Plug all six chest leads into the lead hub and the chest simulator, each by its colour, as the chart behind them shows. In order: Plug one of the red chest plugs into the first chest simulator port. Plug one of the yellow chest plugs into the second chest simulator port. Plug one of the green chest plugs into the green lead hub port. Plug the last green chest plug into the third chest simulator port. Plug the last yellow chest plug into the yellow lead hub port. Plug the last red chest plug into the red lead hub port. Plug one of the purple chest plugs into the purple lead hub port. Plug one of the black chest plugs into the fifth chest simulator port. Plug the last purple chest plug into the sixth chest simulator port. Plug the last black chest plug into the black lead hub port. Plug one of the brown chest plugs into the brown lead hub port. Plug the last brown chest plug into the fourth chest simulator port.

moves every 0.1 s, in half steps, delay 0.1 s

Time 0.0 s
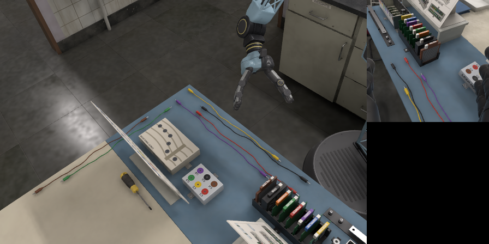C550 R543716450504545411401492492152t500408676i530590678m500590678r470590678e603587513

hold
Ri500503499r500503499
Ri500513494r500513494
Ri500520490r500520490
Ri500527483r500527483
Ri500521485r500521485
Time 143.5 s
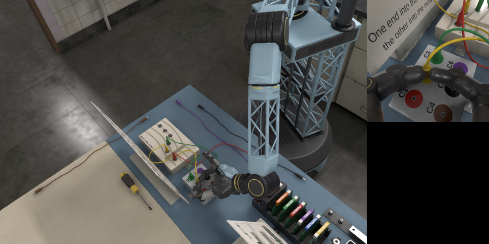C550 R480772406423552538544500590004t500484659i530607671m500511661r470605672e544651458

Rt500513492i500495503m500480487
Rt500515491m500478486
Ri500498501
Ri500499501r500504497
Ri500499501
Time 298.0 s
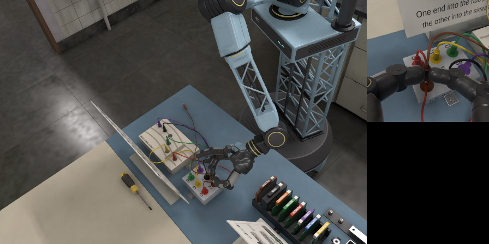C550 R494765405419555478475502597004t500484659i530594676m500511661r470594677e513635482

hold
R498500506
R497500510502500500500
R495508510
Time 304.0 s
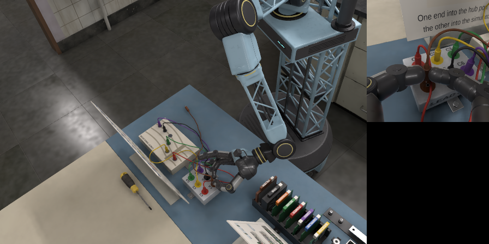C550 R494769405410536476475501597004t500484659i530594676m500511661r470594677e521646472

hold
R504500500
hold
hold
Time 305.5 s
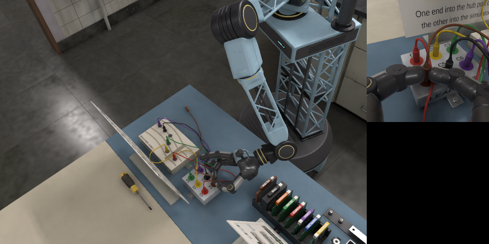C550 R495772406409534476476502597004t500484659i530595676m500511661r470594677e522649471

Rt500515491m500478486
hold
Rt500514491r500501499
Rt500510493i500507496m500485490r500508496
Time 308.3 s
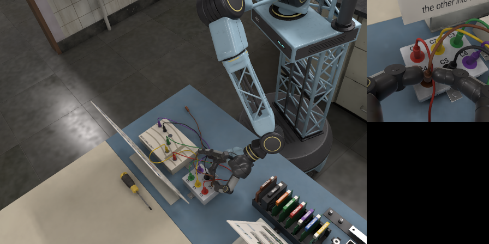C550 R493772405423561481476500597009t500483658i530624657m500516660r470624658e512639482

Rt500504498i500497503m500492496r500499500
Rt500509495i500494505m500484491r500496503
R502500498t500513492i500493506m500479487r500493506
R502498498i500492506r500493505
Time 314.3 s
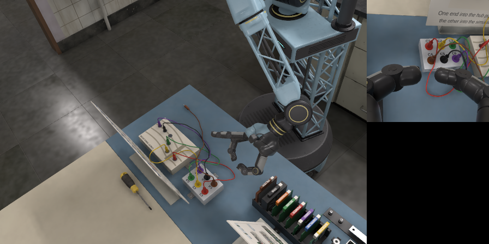C550 R515743406430567477452478585017t500479657i530622659m500519660r470625657e522614490

R502492556528474498500
R494496561528474498500
R486502565528474498500
R480506567528474498500e483474547
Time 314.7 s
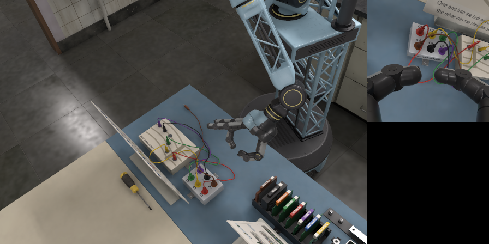C550 R515742420435573478434462565017t500479657i530622659m500519660r470625657e521604501

R474512570530476498500e481478545
R469516572530476498500e483480543
R467518574528476498500e485480543
R463518577528476498500e485482541
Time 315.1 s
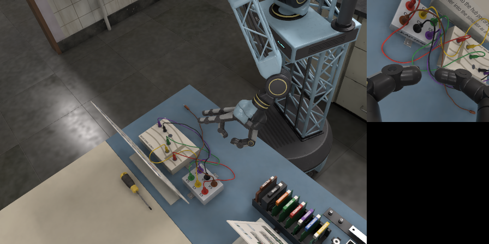C550 R509745436440578482424451542017t500479657i530622659m500519660r470625657e517599510

R463518577530476498500e486484539
R465520574530476498500e488486537
R465520574530476498500e490488533
R463518575530476498500e490490531
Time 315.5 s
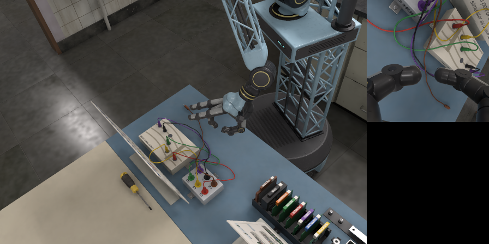C550 R501750452444582489418445515017t500479657i530622659m500519660r470625657e514596518

R465518572530476498500e490492529
R465520572530476498500e490494527
R465518572530478498500e492496525
R465518572530478498500e491496521
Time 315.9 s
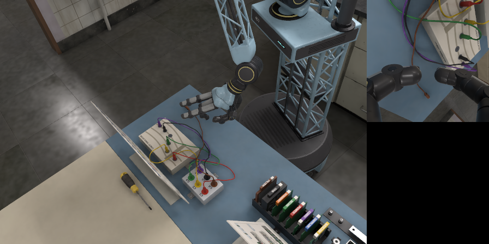C550 R494753466446584496417446490017t500479657i530622659m500519660r470625657e513595523

R465518572530478498500e489498519
R465518572530476496500
R467520572530476496500
R466520570530478496500
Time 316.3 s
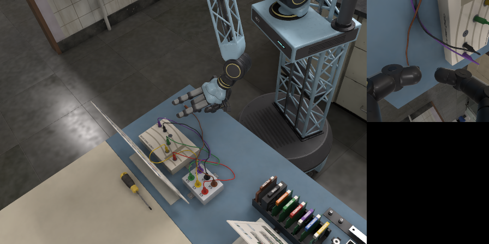C550 R487757482448585505420453464017t500479657i530622659m500519660r470625657e510594528

R466524570530478496500
R466530570530478496500
R466534570530476496500
R468540568530476496500e466532502
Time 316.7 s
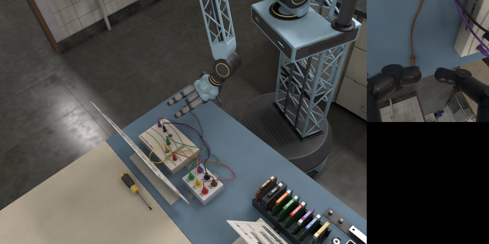C550 R479764499449584515428468438017t500479657i530622659m500519660r470625657e506597529

R470546564528478496500
R472552558524480496500
R477548546520482497500
R484540535516488497500
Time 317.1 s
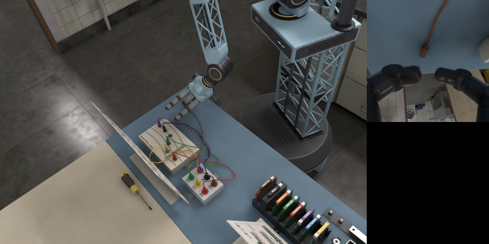C550 R473775512448583522438483423017t500479657i530622659m500519660r470625657e498606529

R493522518510494497500
hold
R502500500
R500500500
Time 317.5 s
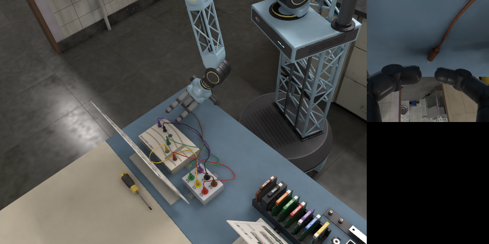C550 R472777514449582525441487421017t500479657i530622659m500519660r470625657e497609527

hold
hold
Rt500496501m500503500
Rt500493501m500507500
Rt500489501m500510500
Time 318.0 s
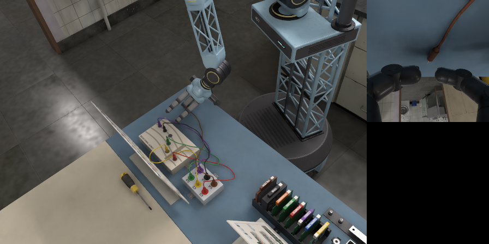C550 R472778514449582525440487421020t500478658i530622659m500521660r470625657e497609527

Rt500489501m500510499
Rm500507500
hold
Rt500498499
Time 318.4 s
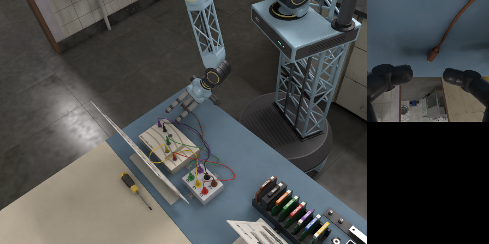C550 R472777514449582525440487421041t500467659i530622659m500531660r470625657e497609527

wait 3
R500506500
R500516498
R500522496
R498524496
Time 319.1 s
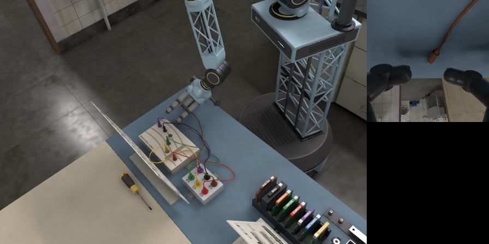C550 R472779514449582525440487421043t500466658i530622659m500532660r470625657e496610527

R500522498
R500522500
R500516500
hold
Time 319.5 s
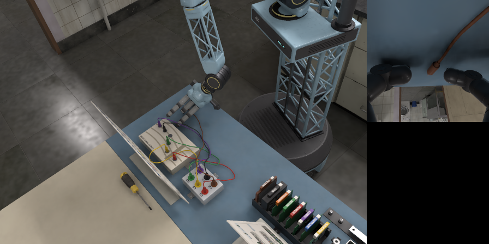C550 R472785513449582525440487421043t500466657i530622659m500532660r470625657e493616524

hold
Rt500502501i500502498m500498500
Rt500506501m500494500
R500502498t500509501m500491500
Rt500511501i500503497m500490500
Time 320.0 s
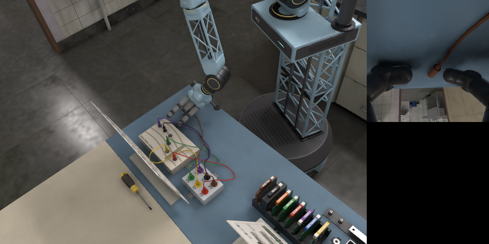C550 R472785513449582525440487421036t500469657i530622660m500528660r470625657e493616524

Rt500500499i500503497m500497499r500499500
Rt500503498i500500499m500492496r500497503
Rt500508496i500497502m500485492r500493506
Rt500511495i500494504m500482490r500493506
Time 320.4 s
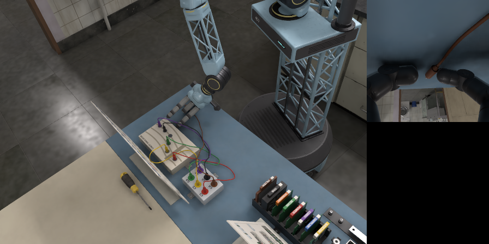C550 R472785513449582525440487421020t500475656i530619662m500519658r470623658e493616524

Rt500511496i500495504m500485494r500490508
Rt500508498i500496503m500493499r500493505
Rt500495504i500513489m500513508r500511491
Rt500494504i500516487m500514508
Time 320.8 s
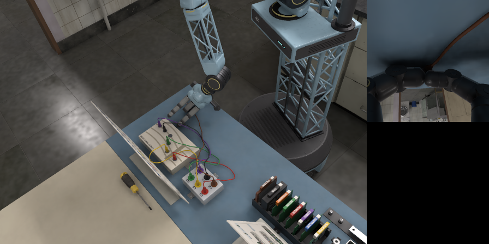C550 R472785513449582524440486421000t500485654i530613667m500505653r470610669e493616524

Ri500513488r500513490
Ri500504496m500509505
Rm500507505r500502498
Ri500503497m500506505
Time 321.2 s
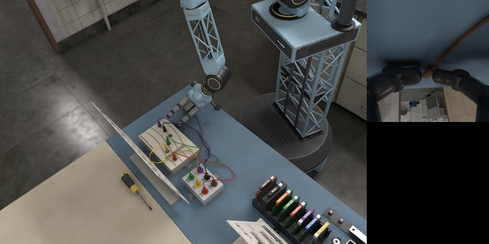C550 R472785513449582524440486421014t500480657i530623659m500517658r470623658e493616524

R498504502i500504496m500505504
Rm500504503
Rm500501500
Rm500499500
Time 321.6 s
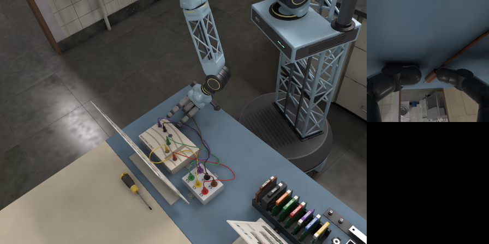C550 R472785513449582525440487421019t500479657i530623659m500522662r470624657e493616524

Rm500498499
Rm500497499
hold
Rm500498499
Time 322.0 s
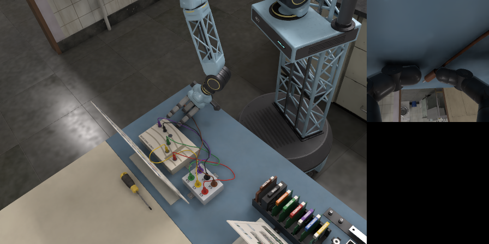C550 R472785513449582525440487421018t500479657i530622659m500521661r470624657e493616524

Rt500499501m500499499
hold
hold
hold
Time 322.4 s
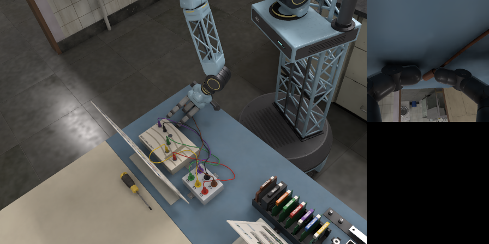C550 R472785513449582525440487421016t500479658i530622659m500519660r470624657e493616524

hold
R506500508
R513498515
R515498519e495500510
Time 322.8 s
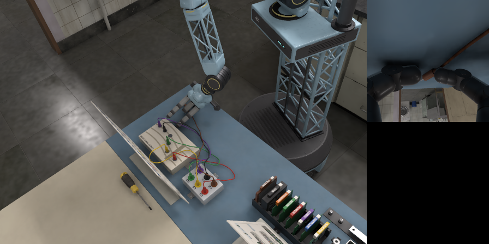C550 R472785514449582525440487421016t500479658i530622659m500519660r470624657e493616524

R513498519
R509500511
hold
hold
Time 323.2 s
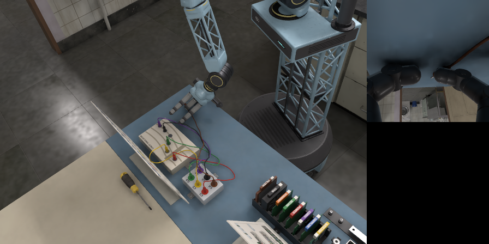C550 R475785517449582525440486421017t500478658i530622659m500519660r470624657e492616526

Rt500501500
hold
R500496500
R498476500498506502500
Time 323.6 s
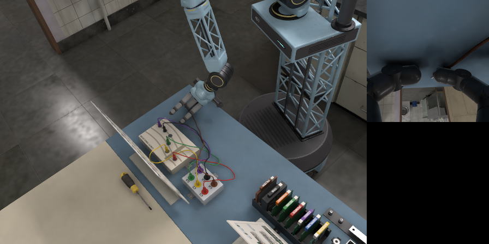C550 R475785517449582525440487421016t500479658i530622659m500519660r470624657e492616526

R496456498498514502500
R494452496498522502500
R490458493498528502500
R488466493500534502500
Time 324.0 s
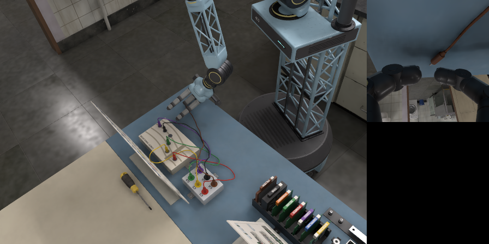C550 R474777517450582528433485427016t500479658i530622659m500519660r470624657e496609527

R488470493500536502500
R488474493498534500500
R488476493498534498500
R486478493500536498500
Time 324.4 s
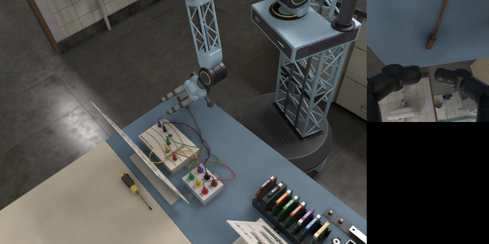C550 R472771515458582539418483446016t500479658i530622659m500519660r470624657e500605528

R485484491502534498500
R488492493502534498500
R488502493502534496500
R488520493500532496500
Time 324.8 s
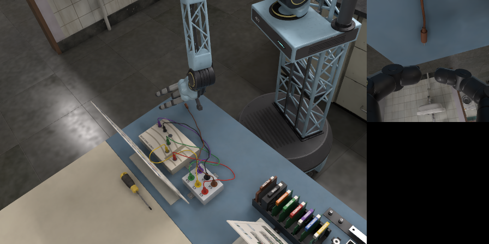C550 R469767514470582549406484469016t500479658i530622659m500519660r470624657e498605530

R490538495502528496500
R492546497502520496500
R494546496500510498500
R498528500500504500500
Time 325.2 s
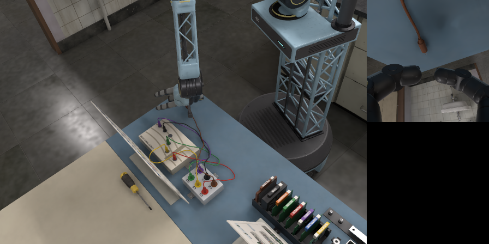C550 R467775513484582555401488490016t500479658i530622659m500519660r470624657e490617528

hold
hold
R500500500
hold
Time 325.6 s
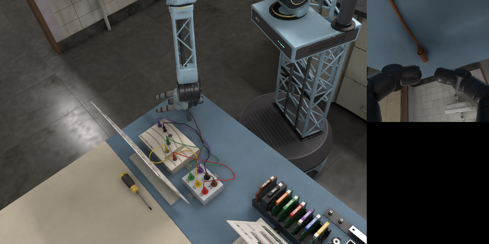C550 R467778513485582555401488491016t500479658i530622659m500519660r470624657e490618528

hold
R504518502500494500500
R508538501500488500500
R508540501500490500500
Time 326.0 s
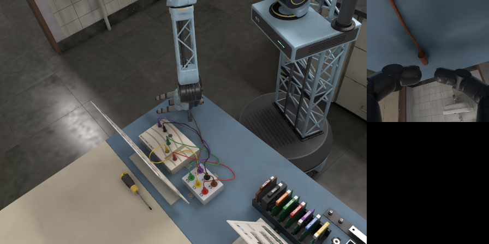C550 R468780513483582554401488488016t500479658i530622659m500519660r470624657e489619527

R502528502
R500514502498498500500
R500506500
Rt500499500
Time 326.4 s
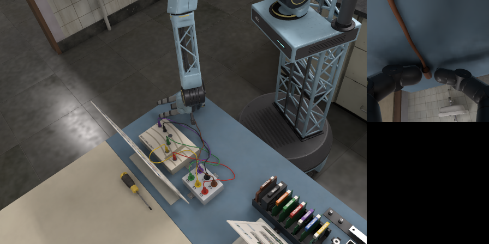C550 R468785513481582553402488485015t500480657i530622659m500519660r470624657e488623525

hold
R502502498t500500501i500502498m500498500
R502502498t500504501m500495500
hold
Rt500504501m500495500
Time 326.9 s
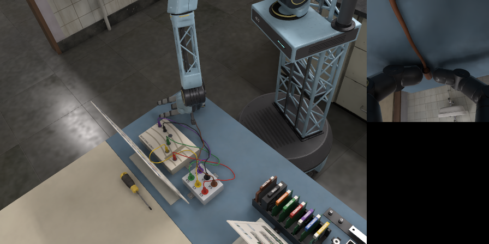C550 R468785513481583553402488485011t500482657i530621660m500516660r470624657e488623525

R498502502t500503501m500495500
Rt500503501m500495500
Rt500500499m500496498
Rt500505497i500500499m500489493r500495505
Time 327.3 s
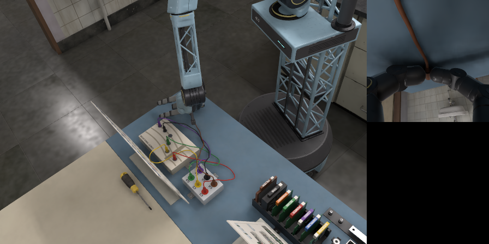C550 R468785513481583553402488485005t500485658i530621660m500513661r470624657e488623525

Rt500509494i500496503m500482488r500493506
Rt500511493i500494505m500481487r500493506
Rt500512493i500494504m500479487r500492506
Ri500494504r500492506
